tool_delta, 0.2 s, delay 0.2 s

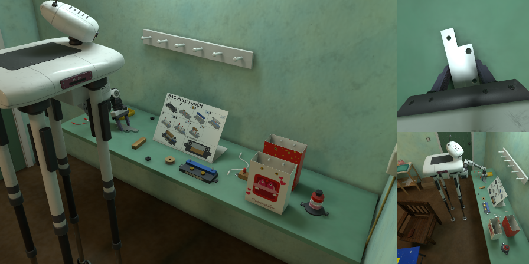R -422 1057 1873, 31 93 -20, -53 -1 -85, 59. Base. Camera 1834, 2 50 87, 100 -4 0

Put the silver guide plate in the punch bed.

R553511477510484506490 B500500500
